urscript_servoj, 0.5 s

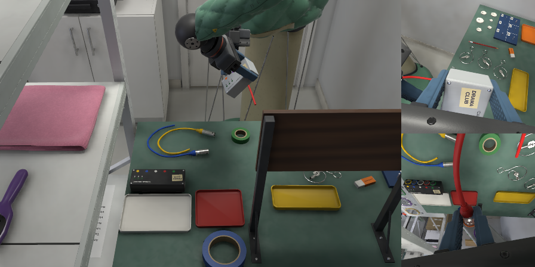R joints 128 -9 -114 120 -112 45 -100, 482 337 259, 39 40 -83, -86 48 -18, 18. L joints -35 133 21 126 127 -100 15, 473 409 299, -67 34 -66, 50 86 -6, 60. Torso joints 736. Camera 1157 1017 924, -46 -55 -69, -76 65 -1
servoj([2.2258, -0.1485, -1.9814, 2.0956, -1.9619, 0.7829, -1.7374]) # right
rq_move(214) # right
servoj([-0.6086, 2.3240, 0.3665, 2.2009, 2.2106, -1.7375, 0.2657]) # left
rq_move(116) # left
set_torso([0.736])

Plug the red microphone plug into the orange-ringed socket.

servoj([2.2262, -0.1514, -1.9810, 2.0881, -1.9527, 0.7800, -1.7472]) # right
rq_move(254) # right
servoj([-0.6035, 2.3233, 0.3650, 2.2037, 2.2056, -1.7334, 0.2687]) # left
rq_move(140) # left
